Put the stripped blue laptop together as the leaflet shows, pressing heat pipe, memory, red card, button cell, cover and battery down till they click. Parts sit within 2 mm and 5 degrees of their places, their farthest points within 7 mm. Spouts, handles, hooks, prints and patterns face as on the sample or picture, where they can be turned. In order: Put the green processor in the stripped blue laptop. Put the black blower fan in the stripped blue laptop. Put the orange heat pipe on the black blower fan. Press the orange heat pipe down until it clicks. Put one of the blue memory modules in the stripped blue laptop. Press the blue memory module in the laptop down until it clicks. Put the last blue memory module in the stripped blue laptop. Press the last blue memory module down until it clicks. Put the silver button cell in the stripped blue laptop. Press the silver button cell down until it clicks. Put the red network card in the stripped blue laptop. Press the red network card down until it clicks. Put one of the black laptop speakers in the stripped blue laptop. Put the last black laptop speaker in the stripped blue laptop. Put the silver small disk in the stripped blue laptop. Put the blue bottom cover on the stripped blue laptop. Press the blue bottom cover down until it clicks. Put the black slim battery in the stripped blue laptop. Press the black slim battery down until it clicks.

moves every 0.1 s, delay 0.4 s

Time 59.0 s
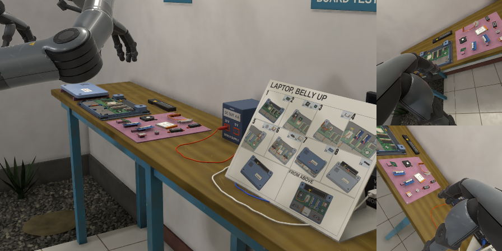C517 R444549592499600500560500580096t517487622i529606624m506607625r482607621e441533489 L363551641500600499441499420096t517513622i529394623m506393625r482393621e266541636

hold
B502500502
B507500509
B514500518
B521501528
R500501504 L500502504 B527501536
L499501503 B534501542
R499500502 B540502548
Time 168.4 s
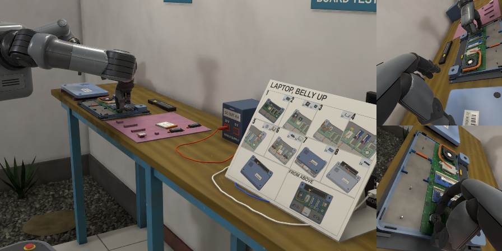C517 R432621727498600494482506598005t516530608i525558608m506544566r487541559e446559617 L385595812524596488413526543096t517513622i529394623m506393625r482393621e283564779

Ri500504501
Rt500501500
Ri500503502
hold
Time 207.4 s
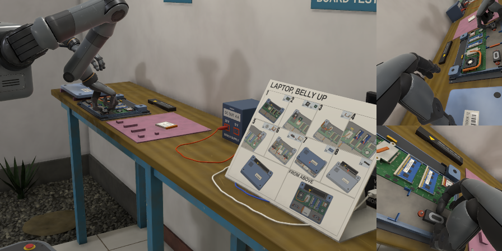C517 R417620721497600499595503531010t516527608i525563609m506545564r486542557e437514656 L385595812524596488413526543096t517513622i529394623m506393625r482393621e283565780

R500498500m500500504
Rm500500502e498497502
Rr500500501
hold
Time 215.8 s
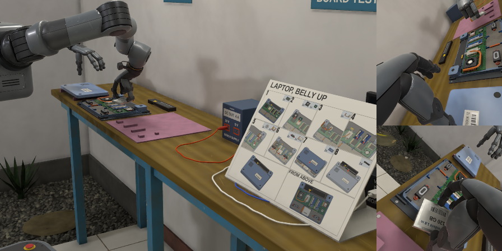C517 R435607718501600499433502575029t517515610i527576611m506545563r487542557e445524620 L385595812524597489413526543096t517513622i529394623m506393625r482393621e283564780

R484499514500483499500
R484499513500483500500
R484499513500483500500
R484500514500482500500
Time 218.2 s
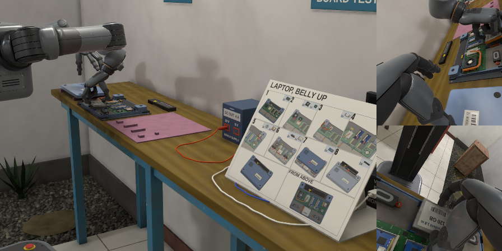C517 R403617745504600501406504466029t517515610i527576611m506545563r487542557e433542673 L385595812524596488413526543096t517513622i529394623m506393625r482393621e283565780

R500508500
R501507500
R500504499
Ri499494499r500501500
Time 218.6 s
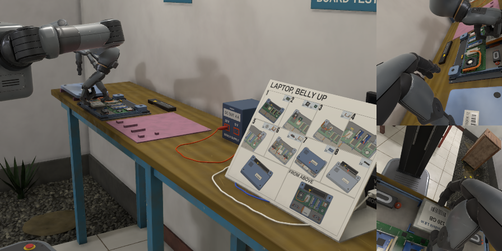C517 R402619745517599499407515465029t517515610i527576611m506545563r487542557e431539676 L384595812524596488413526543096t517513622i529394623m506393625r482393621e283565780

hold
hold
Rt502505499i500497500
Rt500499500i500499500r500499500
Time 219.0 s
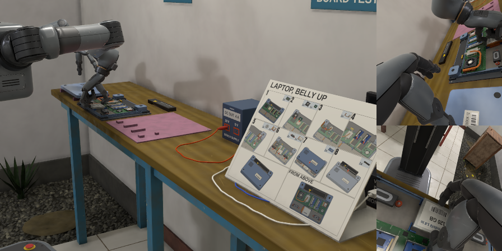C517 R402620745517599499408516465029t517515610i527575610m506545563r487542557e431540676 L385595812524596488413526543096t517513622i529394623m506393625r482393621e283565780

R500502500t500499501i500501500
Rt500499502i500502500
Rt500499503
Rt500499503i500502500
R500497499t500500501e500495499
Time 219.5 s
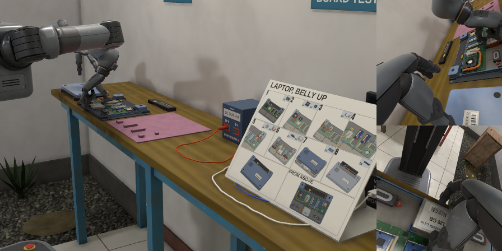C517 R402620745517599499408515465030t517514611i527575610m506545563r487542557e431541676 L385595812524596488413526543096t517513622i529394623m506393625r482393621e283565780

R500493499i500502500e500493500
R500489500i500503502m500499502r500500502e500492500
R500488500t500500497m500499507r500499505
R500491500t501500497i500502502m500498507r500499505
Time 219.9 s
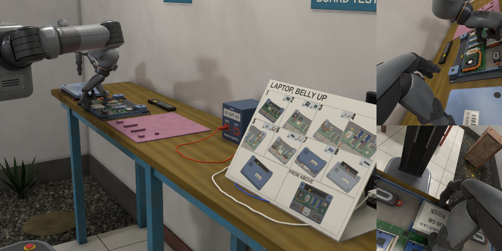C517 R402620745517599499408515465032t516512614i527577609m506545563r487542557e431540676 L385595812524596488413526543096t517513622i529394623m506393625r482393621e283565780

Rm500499507r500499506
Rm500500506r500499505
hold
Rr500500503
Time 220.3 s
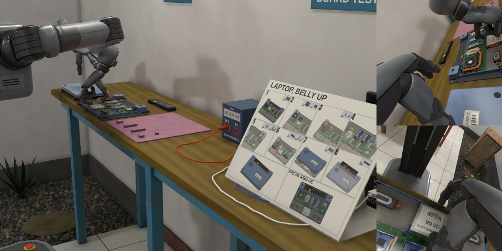C517 R402616745517599499408516465032t517513612i527580611m506544567r487541560e431537676 L385595812524596488413526543096t517513622i529394623m506393625r482393621e283564780

Lm500501500
Rr500500501 Lm500515500r501508501
Lm500547486r503537497
Li500501500m500556466r505563472
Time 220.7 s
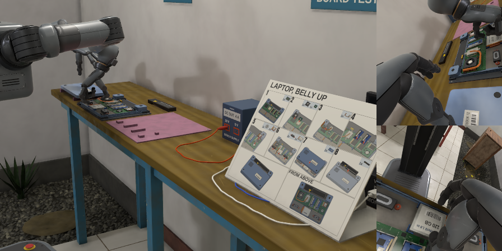C517 R402616745517599499408515465032t517513610i527580612m506544574r487540566e431537676 L385595812524596488413526543096t517513622i529394623m506393625r482393621e283564780

Lm500544454r504557453
Lm500520463r502530451
hold
hold
Lr500500496
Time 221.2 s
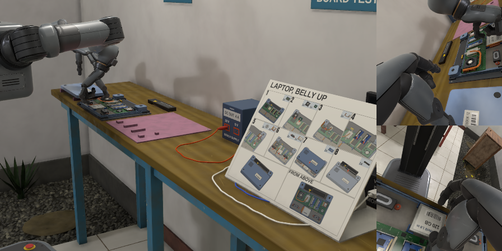C517 R402616745517599499408515465032t517513610i527580612m506544574r487540567e431537676 L385595812524596488413526543076t517513622i529395624m506445603r486444609e283564779

Re502507499
Re505518496
Re506527493 Le501502500
Re505530493
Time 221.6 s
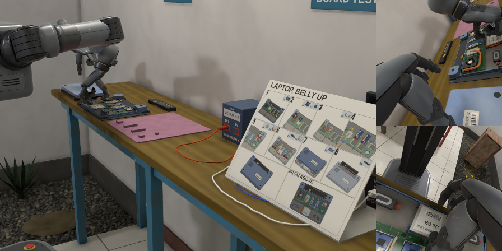C517 R402616745517599499408515465032t517513610i527580612m506544574r487540567e431537676 L385595812524596488413526543071t517513622i529395624m506456576r487460569e283564779

Re502532495
R500497500500501500500t499495507i500505507e501524496 L499501501t500495501i499510501
R500488502500504500500t499491512i500507513e501508498 L498500503500498501500t500490502
R500482505500508499500t500488512i501512512 L497499505500497501500t500489501i499509501
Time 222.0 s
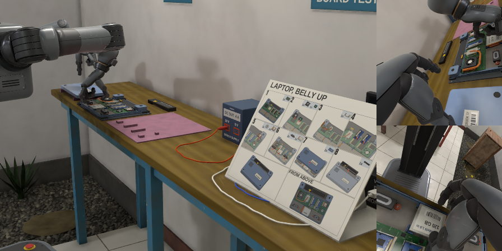C517 R402616745517599499407515465032t517513610i527580612m506544574r487540567e433547673 L385595812524596488413526543071t517513622i529395624m506456575r487460567e283565779

R499483507499512500500 L496500505500496501500t500488502i499509502m500500499r500500499
R498486508499516501500 L495501507499495501500t500499500i500501500
R498490509499518501500t500498500i500501500 L494502510499495502500t499500500
R498494509499518500500t500498500 L493502511499494502500t500502499
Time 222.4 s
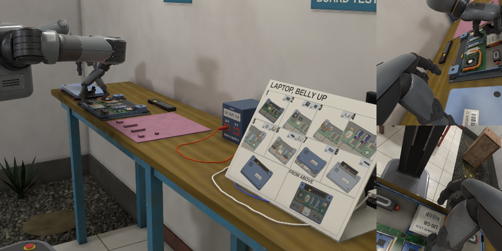C517 R402612746516599498406515469042t516507619i527587622m506544574r487540567e434552672 L384595813523597489412526541060t517506623i528404625m506456575r487460567e283564779

R498496509499518500500 L494501511499493502500r500500501
R498497509499518501500e502496498 L493500511499493502500
R498498509499517501500 L493500510499494502500
R499498510500517501500 L493501511499494502500
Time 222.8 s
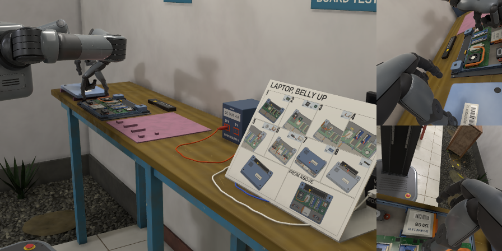C517 R401607749514599492401514493052t517500623i528593625m506544574r487540567e434551671 L382596817521597489409524534053t517501624i528407625m506456575r487460566e281564779

R499499510500518501500 L493502511500494502500e496493500
R499500509500518501500 L493502511499493502500
R498500508500518501500 L494501511499493502500
R498500509500518501500 L494501511499494502500
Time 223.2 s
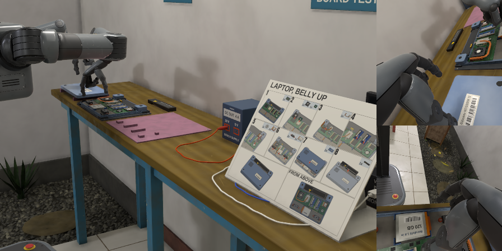C517 R401606753511599487402513516053t517499623i528594625m506544574r487540567e435550671 L379596821520597490406522526054t517501623i528406625m506456575r487460567e280563779

R499500509500518501500 L493501511499494502500
R498500508500517501500e503497496 L493501511499493502500
R499500508500517501500e503496496 L493501511499493502500
R498500509500518501500e502496498 L493501511498493502500
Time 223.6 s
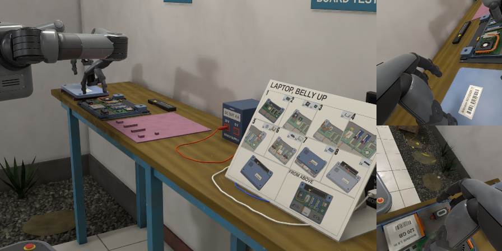C517 R400605757505599484412511545053t517499623i528594625m506544574r487540567e436550669 L376597827518598490403519515054t517501623i528406625m506456574r487460567e279560779

R498500509500518501500e502495498 L493501511498494501500
R499500509500518501500 L494501511499494501500
R499500508500518501500 L493502511499493502500
R498500508501517501500 L493501510499493502500
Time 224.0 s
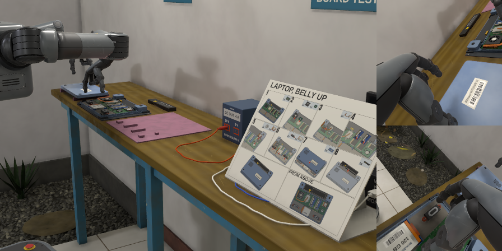C517 R399605761499599483424510565053t517499623i528594625m506544574r487540567e437549668 L373597831516598490401516506054t517501623i528406625m506456574r487460567e279559779

R498500508501518501500 L493501510498494502500
R498500508501518502500 L493502511498494502500
R499500509501518501500e500493501 L493502512498493501500
R499500509500518501500e500491502 L493501512499493501500
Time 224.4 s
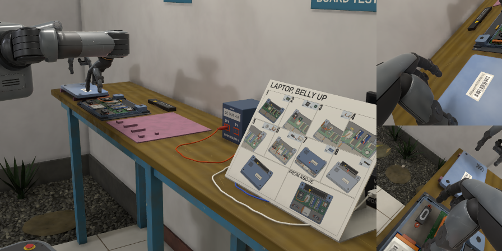C517 R398605765492598484448510585053t517499623i528594625m506544574r487540567e438547666 L370598837514598489401514494054t517501623i528406625m506456574r487460567e278559779

R498500508501518501500 L493501511499494501500
R498500508501518501500 L493501510498494501500
R499500508501518501500 L493501511498493502500
R498500508501518501500 L494501511498493502500
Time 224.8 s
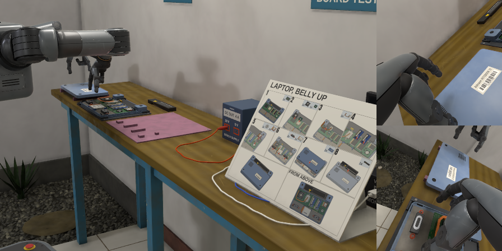C517 R398605769487598488472508596053t517499623i528594625m506544574r487540567e438544666 L367599842513598487402511484054t517501623i528406625m506456574r487460567e279558779

R498500508501518501500 L493502511498494501500
R498500508501518501500 L493502511498494501500
R498500509501518501500 L493502512498493501500
R498500509501518500500e496501509 L493502511499493501500
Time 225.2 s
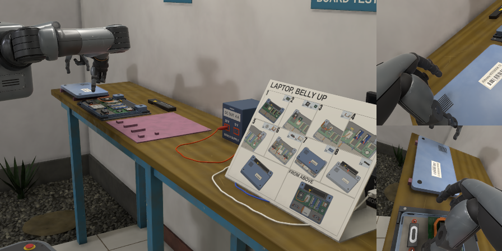C517 R397605773482598493499506600053t517499623i528594625m506544574r487540567e437543667 L364599847512598486404508474054t517501623i528406625m506456574r487460567e280558780

R499500508502519500500e494501507 L493503511498494501500
R498499508502518500500 L493503511498494501500
R498500508501518501500 L494504511498493501500
R497500508501518501500 L493505511498493501500
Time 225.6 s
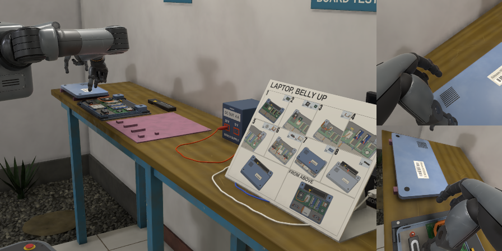C517 R396605777480598500526506596053t517499623i528594625m506544574r487540567e435544670 L361600852512598484407506464054t517501623i528406625m506456574r487460567e281558780

R498501508501518500500 L493506511498494501500
R498501508502518499500 L493507511499494501500
R497500508502517500500 L494508510499494501500
R497501508501517500500e486500514 L494510509498494500500
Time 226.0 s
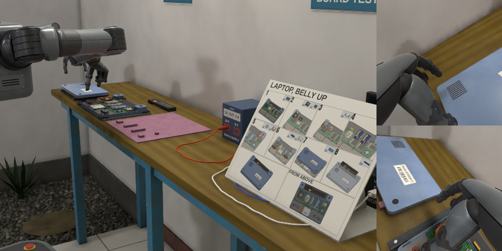C517 R395605781480598507549504587053t517499623i528594625m506544574r487540567e433546673 L358602856512598482410503456054t517501623i528406625m506456574r487460567e283558781

R498502508501518500500 L495511508498495500500
R497502509501518499500 L496511506499497500500
R497503509501518499500 L498510504500498500500
R497506507501516500500e482502513 L499509502
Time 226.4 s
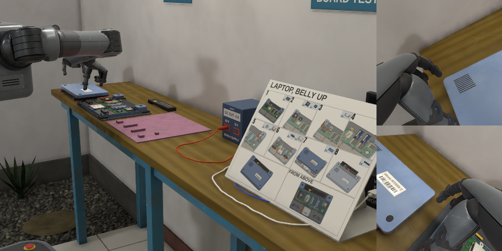C517 R394606785482597515573503569053t517499623i528594625m506544574r487540567e427548680 L355605862513597481415501447054t517501623i528406625m506456574r487460567e286560781

R498510505501511500500e485499511 L500506501
R500510503501506499500e491500506 L500503500
R500506501
R500501499500501500500
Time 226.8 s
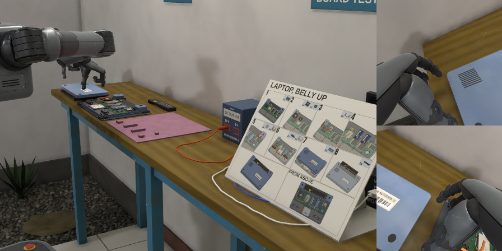C517 R393607789487597519587502549053t517499623i528594625m506544574r487540567e421549686 L354610864514597480418500443054t517501623i528406625m506456574r487460567e288561782

R500499499
hold
hold
R500506501 L500507499500500501500
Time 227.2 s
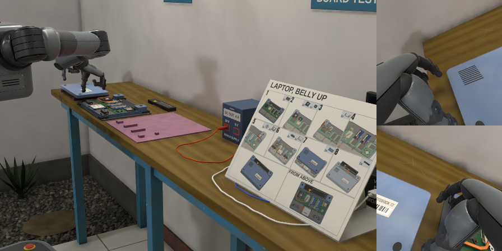C517 R393611790490597522592501539053t517499623i528594625m506544574r487540567e417549689 L353612864514597480418500443054t517501623i528406625m506456574r487460567e288562782

R499513502 L499513499
R499517502500499500500 L498517499
R499516503 L497517500500499501500
R498510505 L500512497
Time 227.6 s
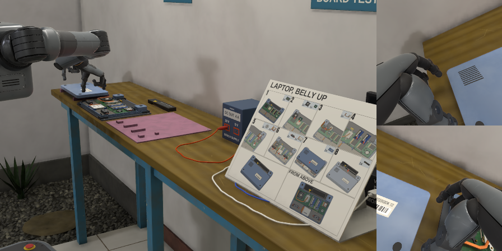C517 R393611790490597522592501538053t517499623i528594625m506544574r487540567e416550689 L353613864513597480418499443054t517501623i528406625m506456574r487460567e288562781

R496504506 L503505494e494500498
R496500506 L503500493e491497497
R496499505 L503499493e492498498
L503500495
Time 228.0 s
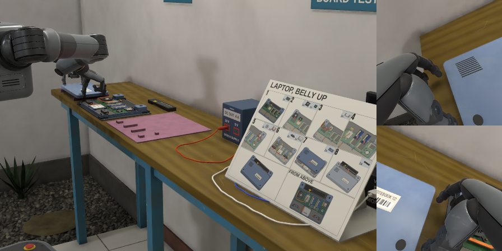C517 R392618792490597521592501539053t517499623i528594625m506544574r487540567e415553690 L353619864512597480419498442054t517501623i528406625m506456574r487460567e289564781

R498499502
Li500501501
Rt503500500
R497498502i500501500 L503499496t502501501
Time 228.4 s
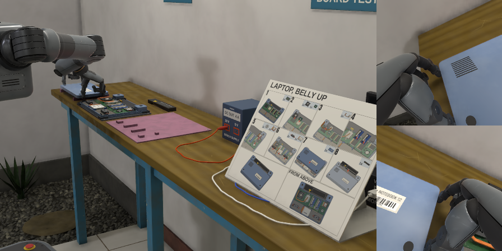C517 R391618794490597521592501539053t515499623i528594625m506544574r487540567e411554691 L353620862512597481419498441054t516501623i528405625m506456574r487460567e285564780

R497492502 L503493497
R498485500t504499500 L504486496
R501481493 L507482489t502499500i500501500
R506481485t505499501e519487490 L511482481t501488501i499511501m500500499r500500498
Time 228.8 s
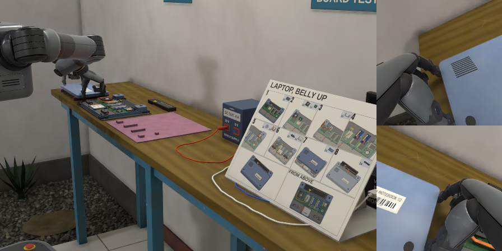C517 R392618794490597521592501538053t515499623i528594625m506544574r487540567e411554691 L353619862512597481419498441054t516501623i528406625m506456574r487460567e285564780

R512485476e527487483 L517486471t502476500i498523500m500500497r500500497
R517490468e532491477 L522491462t503469499i498530499
R521495462e535496470 L525496455t502482498i499521498m500500497r500500497
R522497459t507501500e533495468 L527498452t500520499i502483498m500500503r500500502
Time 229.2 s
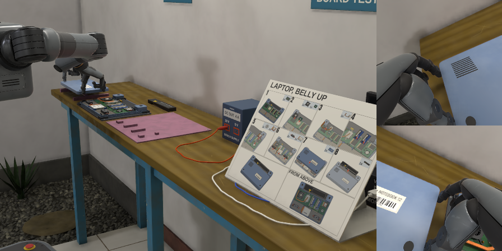C517 R392612791490597521592501539053t515499623i528594625m506544574r487540567e414552690 L355614860512597481419498441053t516501624i528406625m506456574r487460567e283562780

R522498458t509501501e531494464 L527500451i503472498
R522498457t509501500i500503500 L527500451i503471497
R522499457t507501500 L527500452t500513499i502482497
R522499457e523495460 L527500452t502510499
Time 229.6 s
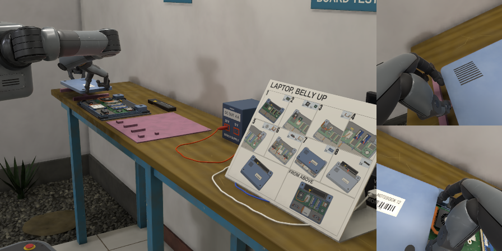C517 R402609774490597521592501540054t513497623i528593625m506544574r487540567e431547676 L364610842512597481419499441020t518477624i526425625m506456572r487460564e273556777

R522498457e520494457 L527500452t503510498
R522498457t504499500i500499500e517493454 L527499452t504509499i501496499
R522498457e513492452 L527499452t504509499i500498500
R521499458i500499500e509492452 L526499453t505508499i500500499
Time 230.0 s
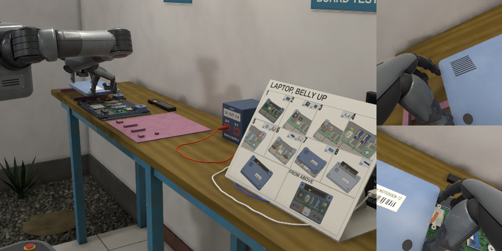C517 R412609754490597522592501539053t518500624i528595625m506544574r487540567e442545658 L374610823512597481419498441054t514498624i529399624m506456575r487460566e269554776

R521499459i500499500e505493451 L526499454i500501500
R521499460t503499500e501492451 L526500455t506506499i500501500
R518502463e498493455 L523503458i500501500
R515506469 L520505463t506504499i500502500
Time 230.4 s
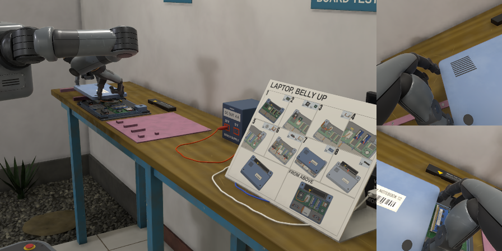C517 R423608735490597522592501539054t518499623i528594625m506544574r487540567e448542636 L385610803512597480419498442058t514502624i528400624m506456575r487460566e271557776

R509510480 L514510474t506502499
R503513490500500500500 L509514485t506501500i500501501
R500508498t504500501 L505510492t506500501i500501501
R498502502 Lt507499501i500502501
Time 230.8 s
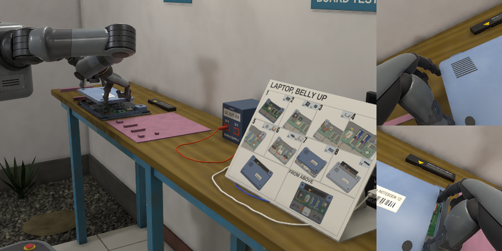C517 R431609720490597521592501539054t517498623i528594625m506544574r487540567e448540620 L393611788512597480419498442059t515505623i528403624m506456575r487460566e275562777

Lt507498501
Li500502500
R497499502t501503500i500496500 Lt507498500i500503500
R497501502t500510501i499490501m500500498r500500497 L500502496t507497500
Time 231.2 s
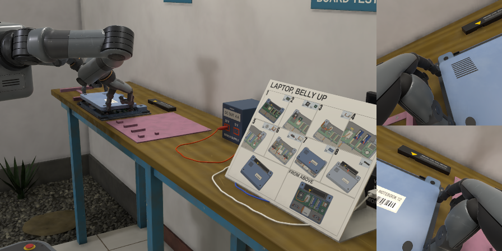C517 R433614715490597521592501539054t517498624i528594625m506544574r487540567e446541613 L395615783512597480418498442058t516505623i528404625m506456575r487460566e278568777

R496503502501499500500t501516501i499483501m500500497 L499504495t507497501
R496504501t501513501i499486501r500500497 L500505495500499500500t507496501i500503501
R496504502t501505500i499493500m500500497r500500497 L501504496i500503501
R496503502t500497500i500501500m500500497r500500497 L502502497t507494502i500503501
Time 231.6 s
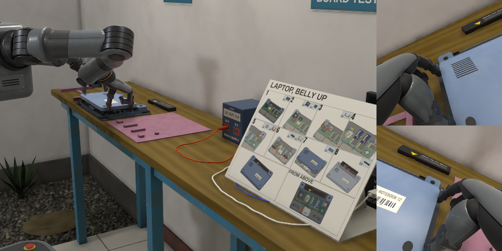C517 R433614715490597521592501538053t516499624i528593625m506544574r487540567e446541613 L395615783512597480418499442058t516505623i528405625m506456575r487460566e278568777

Rt501494500i501503500m500500497r500500497 Lt507493501
R496499502t501493500i501504500m500500497r500500497 Li500503500
Rt501493499i501503499r500501499 Lt507493501
R496499502501498500500t501493499i500503499m500500501r500501501 Lt507493501
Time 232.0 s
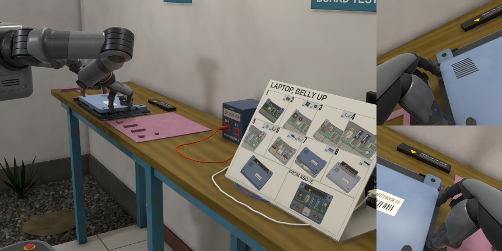C517 R433616715490597521593501538037t516511625i527585626m506544570r487540562e447542613 L394617783512597481419498442058t516505623i528406625m506456575r487460566e277569776

R497499503502498499500i500503500m500500502 L502499498500500499500
R497499504502498499500i500502500m500500503r500500503 L502499498501500498500t507493502
Rt501496500m500500503
Rr500499502 Li500504501
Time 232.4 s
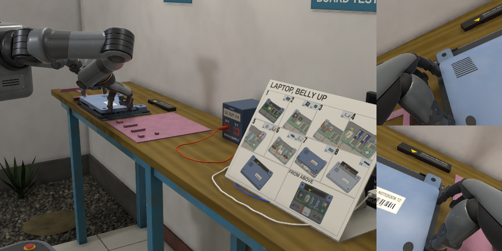C517 R433616715490597521592501538044t516506625i527589625m506544567r487541560e447543613 L394617783512597481419498442056t517503623i528406625m506456575r487460566e277569776

Ri500502500m500500502r500500502 Lt506493501
R497499502501498500500 L503499497
Rm500500501 Li500505500
Rm500500501 L503499497499499499500
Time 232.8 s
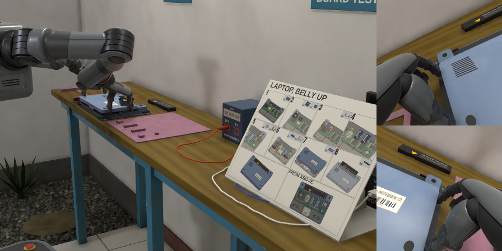C517 R433616715492597522592499538048t515503624i528591625m506544571r487541563e447543613 L394617783513597482418500442055t517502624i528405625m506456575r487460566e277569776

Rt502499500i500499500
Rt502501500i500498500m500500499r500500499
Rt502502500i500497500m500500497r500500498 L503499497500500499500
R496500502501499500500t501501500i500498500r500500497 L502500497
R496501502t501500500i500499500 L502502497
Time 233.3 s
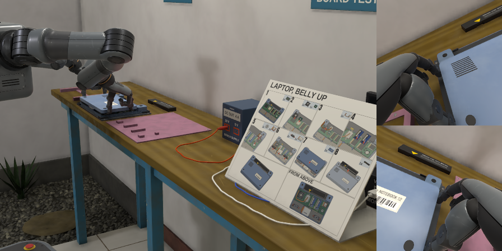C517 R433616715492597522592499539049t515502624i528592625m506544573r487541565e447543613 L394617783513597482419500442054t517502624i528407625m506456575r487460566e277569776

R496503502t501498500r500500499 L503504497
R496504502i500501500r500500501 L503504497
Rm500500501 Li500502501
R497500503t502498500r500500502
Rm500500502 Li500501501
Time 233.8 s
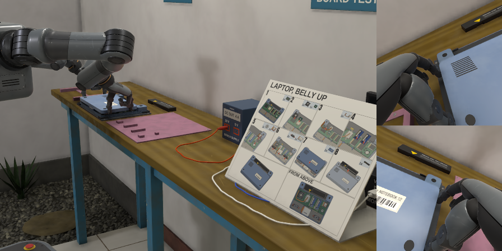C517 R433617715492597523592498538048t515503624i528591625m506544570r487541562e447544613 L394618783514597482419501442053t517501624i528407625m506456575r487460566e277569776

hold
R498499502r500500501 L502501498499500500500t506496501i500499500
R501499500500499501500t501497500i500502500m500500501r500499501 L501500502t506497501i500498500
R504497497499499502500t501495500i500503500m500500502r500499502 L499498505498500501500i500498500
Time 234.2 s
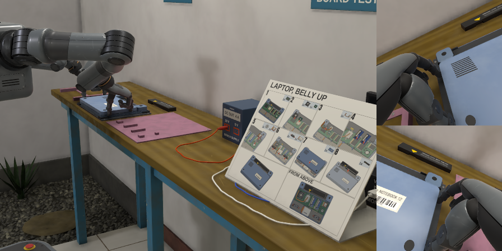C517 R433618715492597523592498538049t515502624i528592625m506543571r487541563e447544614 L394619783514597482419501442053t517501624i528407625m506456575r487460566e277570776

R504489497497500501500i500504500m500500503r500499502 L499489504501500502500t504498501i500498500
R501482500495500498500t501497500r500500502e501486505 L502480500505500504500t502499500
R495483509493500496500e503488524 L506482490507500505500t500501500
R489489518491500495500 L511490480509500505500t496503499
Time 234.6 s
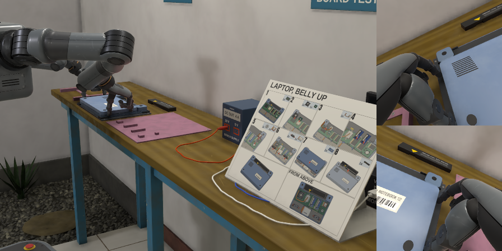C517 R433618714491597522592500538050t516501624i528592625m506543572r487540565e447544613 L394619783513597481418500442054t519501624i528406626m506456575r487460566e276569776

R487495524490500495500 L514497477510499505500t495504499
R486499525491499495500 L515500477509500505500
R489503519493499496500 L511504483506500504500
R493507510496500497500 L505507489503500502500
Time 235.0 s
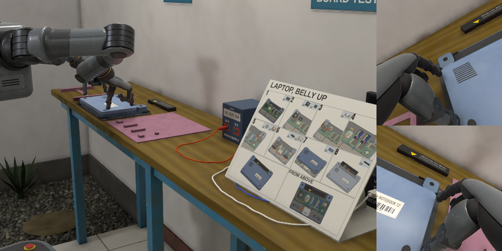C517 R432611716494599514592500538056t517497624i528596625m506543575r487540567e447539616 L395612781508599488418499443053t522500625i528404626m506456575r487460566e279567778

R497509504 L502508495
R499509501 L500509498
R500508500 L500509500500500500500e500500500
R500510499t500500499e500500502 L500509500
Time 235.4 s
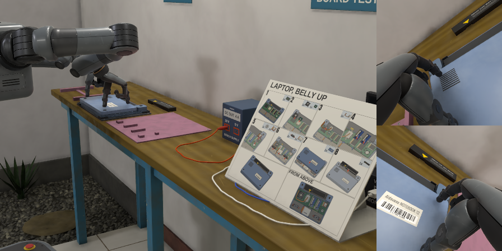C517 R427612726501600501592499539056t517497624i528596625m506543575r487540567e448541637 L401614773501600500418501442056t517503624i528404626m506456575r487460566e291574778

R500512499t501500500i500499500e499502503 L499512500
R500514500t501507501i500493501m500500498r500500499 L499514500i500500499
R500514499t501515502i499486501m500500497r500500497
Rt502516502i499485501 L499514501
